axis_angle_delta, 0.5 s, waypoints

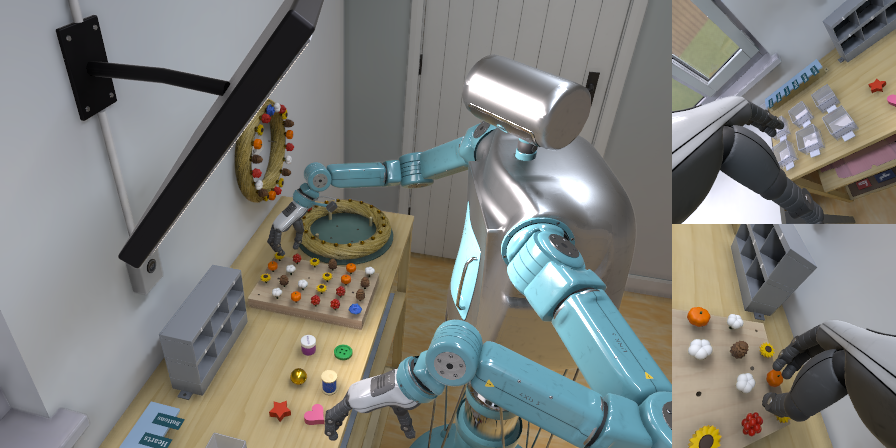R 569 -282 83, 1 0 -100, 85 53 1, 29, tips 15 25 124, 24 69 125, 7 69 125. L 322 441 273, 0 0 -100, -100 0 0, 96, tips 15 12 123, 21 -106 124, 4 -106 125. Base. Camera 333 990 1026, 6 -83 -56, -100 -7 -1

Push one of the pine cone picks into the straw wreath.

right position: 0.5 7.2 -4.8; rotation: -0.01 0.01 1.00 9.5; gripper: 2.9; thumb: 0.0 0.1 0.0; index: 0.0 0.0 0.0; middle: 0.0 0.0 0.0
left position: 0.0 0.0 -0.1
base: 0.1 0.0 0.0
